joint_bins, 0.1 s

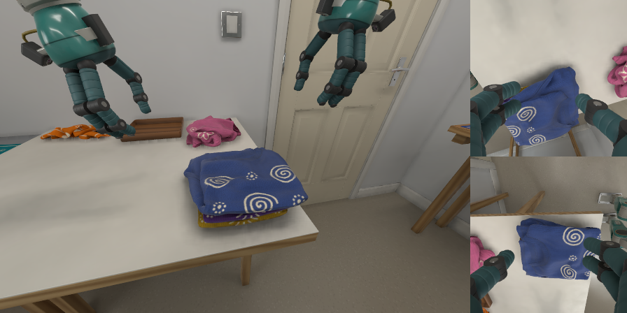R joints 73 64 -47 97 -89 93 47, 494 -232 1022, 9 18 -98, -100 0 -9, 79, tips 0 -48 146, 12 47 147, -12 47 147. L joints 88 53 -73 92 -85 70 41, 521 96 982, 13 -28 -95, 95 -26 20, 62, tips 0 39 145, 12 -40 146, -12 -39 146. Torso joints 487. Base. Head -12 30. Camera 197 -19 1069, 85 -18 -50, -21 -98 0

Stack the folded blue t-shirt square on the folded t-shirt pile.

128 128 128 128 128 128 128 160 128 128 128 128 128 128 128 128 128 122 130 130 126 128 121 111 117 128 126 128 128 130 128 128 129 128 128 128 128 128 128 128
